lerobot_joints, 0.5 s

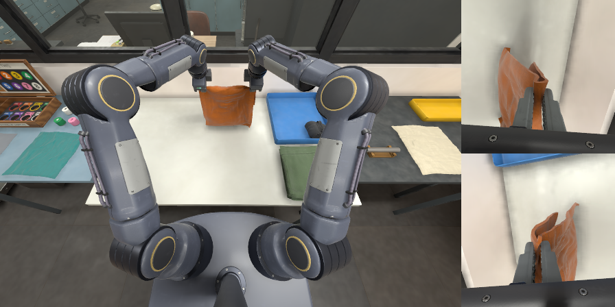R joints -14 46 7 62 -37 57 -62, 677 -97 1048, 43 1 -90, -90 -2 -43, 7. L joints -14 44 4 64 -34 55 -62, 673 119 1051, 44 1 -90, 90 2 44, 11. Torso joints 515. Base. Head 0 58. Camera 43 0 1514, 53 0 -85, 0 -100 0
{"right_j1.pos": -13.8, "right_j2.pos": 46.3, "right_j3.pos": 6.9, "right_j4.pos": 61.8, "right_j5.pos": -36.6, "right_j6.pos": 56.6, "right_j7.pos": -61.7, "right_grip.pos": 6, "left_j1.pos": -13.9, "left_j2.pos": 44.1, "left_j3.pos": 3.5, "left_j4.pos": 63.9, "left_j5.pos": -34.3, "left_j6.pos": 55.4, "left_j7.pos": -61.9, "left_grip.pos": 10, "t1.pos": 515.0, "forward.pos": 0.0, "left.pos": 0.0, "turn_left.pos": 0.0, "pan.pos": -0.1, "tilt.pos": 57.9}

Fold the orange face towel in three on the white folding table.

{"right_j1.pos": -14.3, "right_j2.pos": 41.1, "right_j3.pos": 5.5, "right_j4.pos": 75.2, "right_j5.pos": -37.8, "right_j6.pos": 50.9, "right_j7.pos": -56.6, "right_grip.pos": 6, "left_j1.pos": -14.7, "left_j2.pos": 39.2, "left_j3.pos": 2.2, "left_j4.pos": 76.7, "left_j5.pos": -35.5, "left_j6.pos": 50.1, "left_j7.pos": -57.2, "left_grip.pos": 5, "t1.pos": 515.0, "forward.pos": 0.0, "left.pos": 0.2, "turn_left.pos": 0.0, "pan.pos": -0.1, "tilt.pos": 57.9}
